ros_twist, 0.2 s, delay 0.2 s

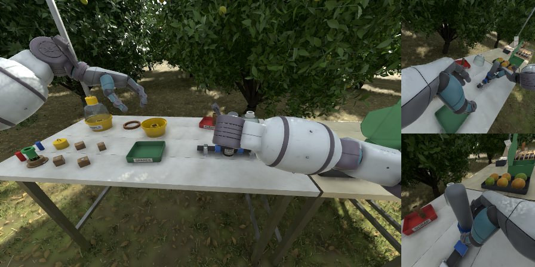R 794 -152 82, 64 20 -74, 30 -96 0, 49, tips 22 23 153, 34 92 155, 9 92 154. L 773 233 259, -37 -57 -74, -84 54 1, 60, tips 21 -18 153, 34 -98 154, 9 -98 154. Base. Head -1 30. Camera 271 -3 422, 86 -2 -51, -3 -100 0

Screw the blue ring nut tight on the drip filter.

right_twist: {linear: {x: 0.000, y: 0.000, z: 0.000}, angular: {x: 0.04, y: 0.02, z: 0.05}}
right_gripper: {position: 0.051}
right_thumb: {thumb_x: -0.002, thumb_y: -0.033, thumb_z: 0.000}
right_index: {index_x: 0.000, index_y: 0.016, index_z: 0.000}
right_middle: {middle_x: 0.000, middle_y: 0.021, middle_z: 0.000}
left_twist: {linear: {x: 0.000, y: 0.000, z: 0.000}, angular: {x: 0.00, y: 0.00, z: 0.00}}
left_gripper: {position: 0.060}
left_thumb: {thumb_x: 0.000, thumb_y: 0.000, thumb_z: 0.000}
left_index: {index_x: 0.000, index_y: 0.000, index_z: 0.000}
left_middle: {middle_x: 0.000, middle_y: 0.000, middle_z: 0.000}
cmd_vel: {linear: {x: 0.000, y: 0.000}, angular: {z: 0.00}}
head: {pan: 0.00, tilt: 0.00}
